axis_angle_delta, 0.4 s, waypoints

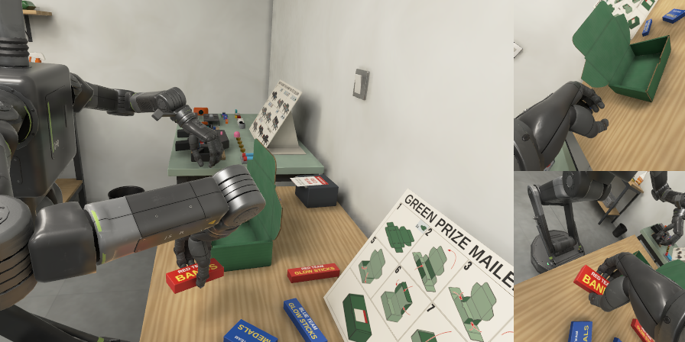R 364 -322 906, -1 0 -100, -43 90 0, 35, tips 16 23 124, 21 72 125, 4 72 125, -12 72 122, -27 70 109. L 429 188 942, 12 -8 -99, -81 57 -15, 22, tips 15 -29 124, 21 -65 125, 4 -65 125, -12 -65 121, -28 -67 109. Base. Camera 342 -895 1325, 21 91 -35, 98 -21 4

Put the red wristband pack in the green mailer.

right position: 7.6 15.3 0.0; rotation: 0.00 0.00 -1.00 14.5; gripper: 2.0; thumb: 0.0 1.6 -0.4; index: 0.0 -0.9 -0.2; middle: 0.0 -0.3 -0.1; ring: -0.1 -0.2 0.0; little: 0.0 0.0 0.0
left position: 0.1 0.1 -0.1; gripper: 2.2; thumb: 0.0 0.1 -0.1; index: 0.0 0.1 0.0; middle: 0.0 0.0 0.0; ring: 0.0 0.0 0.0; little: 0.0 0.0 0.0
base: 0.0 0.0 0.0
